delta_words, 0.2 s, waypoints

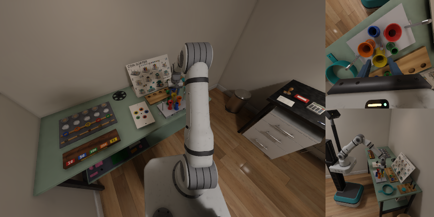R 95 623 675, 0 100 0, -99 0 -10, 50. Base. Camera 748, 0 77 64, 100 0 0

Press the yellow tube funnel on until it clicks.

R right 0
